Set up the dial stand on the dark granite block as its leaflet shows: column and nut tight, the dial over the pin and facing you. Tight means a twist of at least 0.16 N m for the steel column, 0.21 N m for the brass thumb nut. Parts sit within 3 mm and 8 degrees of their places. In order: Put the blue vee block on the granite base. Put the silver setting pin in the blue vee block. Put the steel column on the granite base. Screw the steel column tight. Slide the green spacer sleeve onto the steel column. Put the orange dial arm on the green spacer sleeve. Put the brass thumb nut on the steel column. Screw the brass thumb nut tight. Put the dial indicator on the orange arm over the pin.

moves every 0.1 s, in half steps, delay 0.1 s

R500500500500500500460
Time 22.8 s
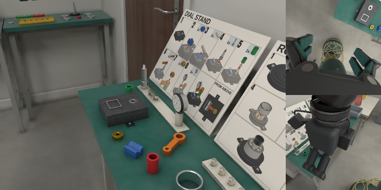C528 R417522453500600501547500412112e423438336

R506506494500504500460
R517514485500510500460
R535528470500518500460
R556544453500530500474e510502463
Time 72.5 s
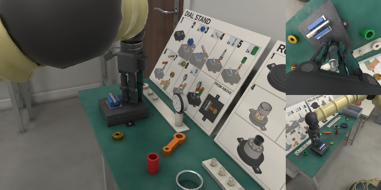C528 R492591437500600501551499586025e482506320

R500500497497604500500
R500500497499606501500e487470510
R499500499500606500500
R497500497499606499500e485466513
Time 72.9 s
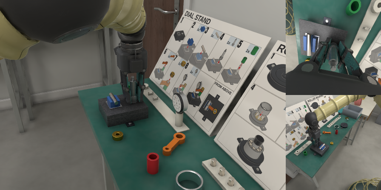C528 R492592437500600501597499524025e480500322

R497500497499608501500
R497500497499608501500e482466516
R497500497499608501500
R497500497499608501500e479462519
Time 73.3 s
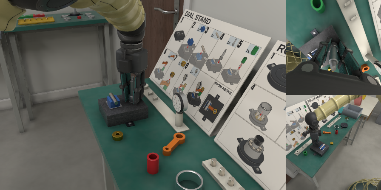C528 R492592436501600502590500456024e476492324

R497500497499608501500
R497498497499608501490e475458526
R499498499499610501500e472458526
R499498499499612501500e468456530
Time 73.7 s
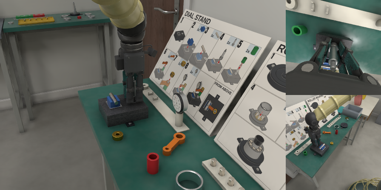C528 R492592436501600502520501402024e471484329

R499498499497614500500e464454535
R499498499497614500500
R499498499497614500500e456450546
R499498499497616500500
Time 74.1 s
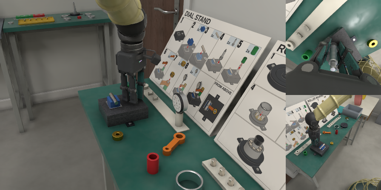C528 R492592436500600502440501420024e464474336

R499498499497602500500e456458543
R499498499497572500500
R499498499500540500511
R499498499500516500500
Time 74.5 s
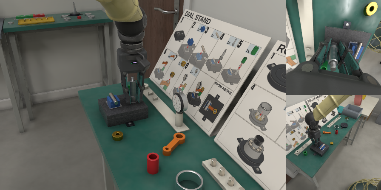C528 R492592436500600501402501480024e455466345

hold
hold
R500500500
hold
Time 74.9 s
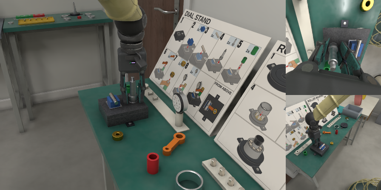C528 R492592436500600501401501487035e454465346

hold
R499500501500452500500e524520478
R499500501500402500500e544540457
R501502499500384500500e550548451
R501500499500384500500e547550454
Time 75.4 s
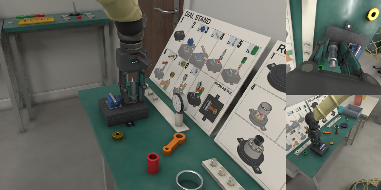C528 R492592436500600501407501464035e459469341

R499500501500386500500
R499500501500388500500e539548465
R499500501500388500500
R500500500500388500500e533548468
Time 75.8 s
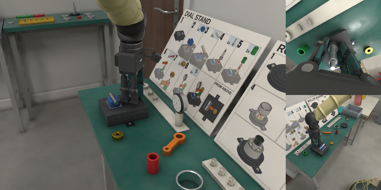C528 R492592436500600501467501406035e468479332

R499500501500388500500
R500502500500390500500e528546474
R499502501500392500500
R500502500500392500500e522540480
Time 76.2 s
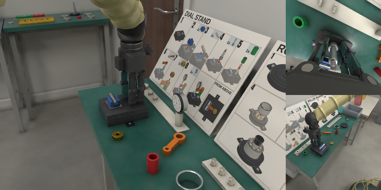C528 R492591436500600501557500418035e474489326

R499500501500392500500
R500500500500394500500e518538484
R500500500500394500500
R500500500500394500500e515536487
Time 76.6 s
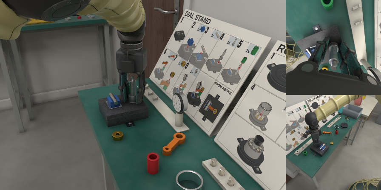C528 R492592436500600501599500484035e478497323

R497500500500394500500
R497500500500394500500e513532490
R499500501500394500500
R500500500500394500500e511530491
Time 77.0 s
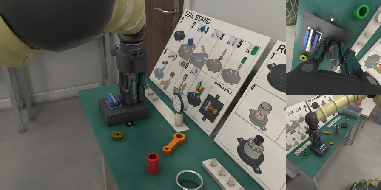C528 R492592436500600501580499560035e481504320

R500500500500396500500
R500500500500414500500e508524494
R499500501500440500481
R499500501500466500500
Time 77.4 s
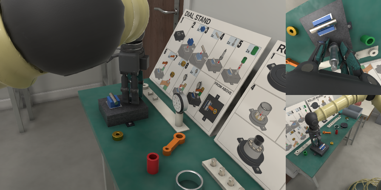C528 R492592436500600501519499598035e483509319

hold
R499500499500498500500
hold
hold
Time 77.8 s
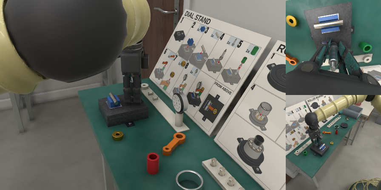C528 R492592436501600501503499600024e483510319

R499500499500546500500e497492500
R499500499500590500500
R499500499500606500500e492474506
R499500499500608500500
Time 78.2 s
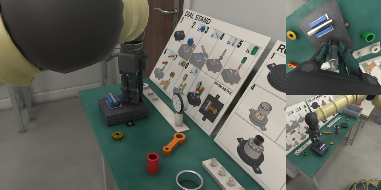C528 R492592436500600501534499594024e483508319

R499500499500610500500e490472507
R499500499500610500500
R499498499500610500500e487470510
R499498499499610501500
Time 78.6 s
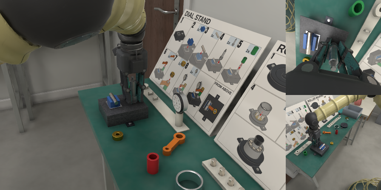C528 R492592436500600501591499541024e480502321

R499498499499608501500e485466513
R499498499497608500500e483466515
R499498499499610501500
R497498497499610501500e481462517
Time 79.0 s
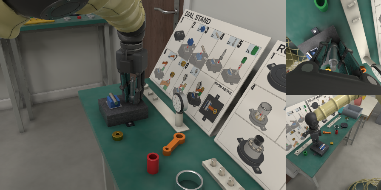C528 R492592437501600501593500463024e477495323

R497498497500610500500
R497498497499612501500e476458522
R499498499499604501500e476464522
R499498499499582501500
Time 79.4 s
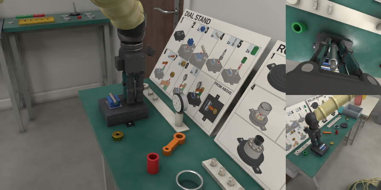C528 R492592436500600501528501404024e473486328

R499498499499564501500e482474516
R499498499499558499500
R499498499499558499500e485476516
R499498499499558501500
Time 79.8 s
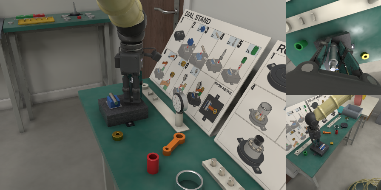C528 R492592436501600501480501402024e468480332

R499498499499552501500
R500500500500492500500e501502499
Re510512490
hold
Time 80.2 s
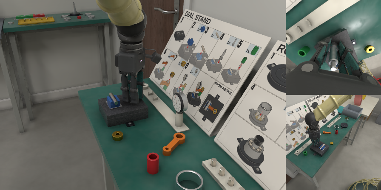C528 R492592436500600501468501405024e467478334

hold
hold
R500500500500518500500
R500500500500534500500e489486509
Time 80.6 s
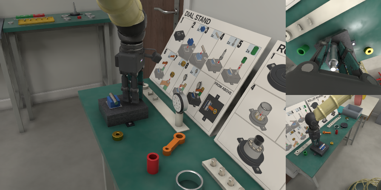C528 R492592436500600501468501405024e468479333

R500500500499536499500
R500500500499532499500
R500500500500522500500
R500500500500514500514e499498499
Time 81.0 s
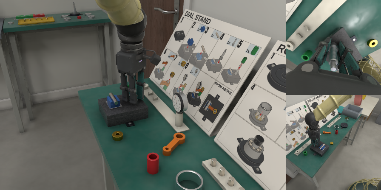C528 R492592437500600501446501416024e465476335

hold
hold
R500498500500502500500
hold
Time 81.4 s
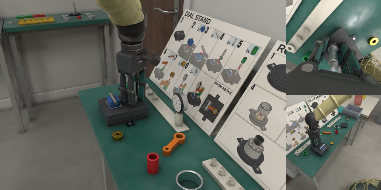C528 R492592436500600501443501418039e465475335

hold
hold
R499482501
R499460501500500500505
R499424501e483472481
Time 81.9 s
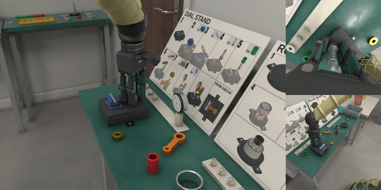C528 R492592436500600501442501418039e464475335

R499398507501496499500e477466475
R498386517500490500500e476468485
R494394533500484500500e480476503
R489438555499476499500e494496533
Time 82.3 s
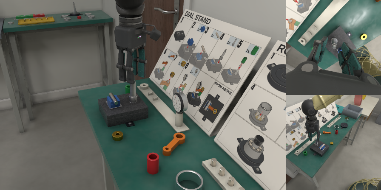C528 R492571438501600502445502416044e460468331

R486492572497468500500e507520559
R486550581499468501500e519542576
R486588578500470500500e524554579
R487604565500472500500e526558574
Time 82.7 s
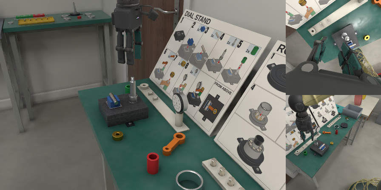C528 R489567452500600501463501407044e461471342

R488602553501474499500e524558562
R492580534501482499500
R496554518
R499526507501496499500
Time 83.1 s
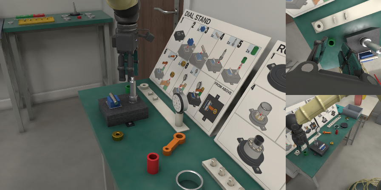C528 R488585463501600500480500402044e465482355

hold
hold
hold
R499518499501502501500
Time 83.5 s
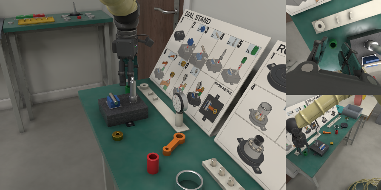C528 R488590464501600501482501402044e466484357

R500536500
R500544500e511524508
R499538501e511522508
R497522500
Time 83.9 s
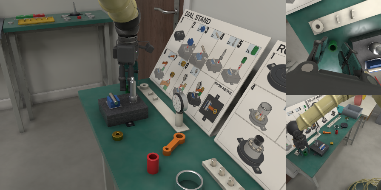C528 R488596464500600501481501402044e467487358

R499506501500500500500
hold
R500500500500500500478
hold
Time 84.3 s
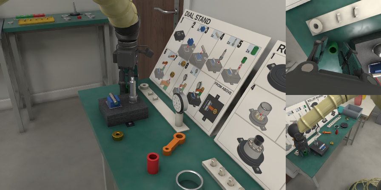C528 R487599464500600501481501402044e468488358

hold
hold
R500498500500500500494
hold
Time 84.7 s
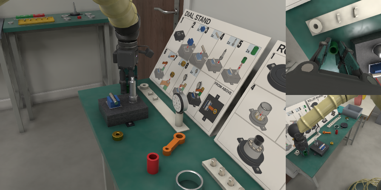C528 R488599464500600501481501402025e468488358

hold
hold
R499484501
R499464499500498500500
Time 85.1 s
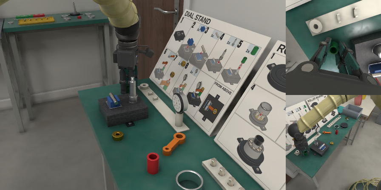C528 R488599464500600501481501402025e468488358

R500434492500494500500e492474476
R504412482500488500500e492468459
R508400466500478500500e493464444
R509398450499468501500e496466429
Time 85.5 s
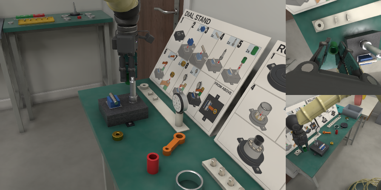C528 R488584461501600502488502401025e466483353

R511406433499462501500e500472417
R515422420499458501500e504480407
R516450413500454500500e511494405
R514478419499454501500e514508413
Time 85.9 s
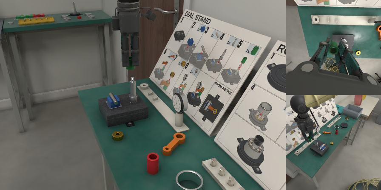C528 R490565446500600502517502402025e466476335

R509506445497468500500e513514446
R504524473497484500500
R501522493
R500508500500498500500
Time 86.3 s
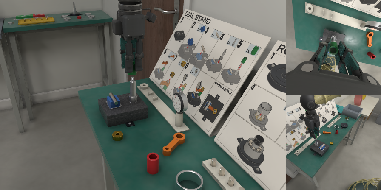C528 R492567436500600501537501407025e468478322

hold
hold
R500510500499500501490
R500518500
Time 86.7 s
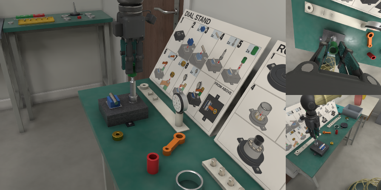C528 R492567436500600501537501407025e468479322

R501522501
R499522501
R497526500
R500530500e509516503
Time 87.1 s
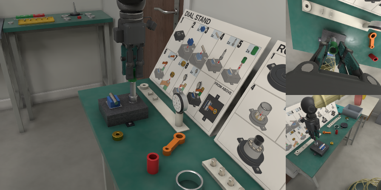C528 R492572436499600500537501407024e469480323

R499542499e513522504
R499550499e513522507
R499544499
R497532500
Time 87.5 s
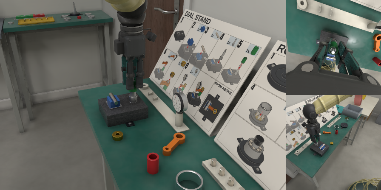C528 R492580436499600501537501407024e471484324

R499516499
hold
R499500499
hold
R500500500500500500500
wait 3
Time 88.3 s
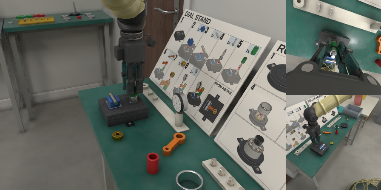C528 R492584436500600501537501407024e472485325

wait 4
R500500500500500500515
hold
hold
hold
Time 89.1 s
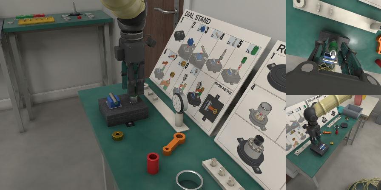C528 R492584436500600501537501407039e472485325

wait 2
R499484501
R499466499
R499442499e488480489
R501426496499498501500e487478485
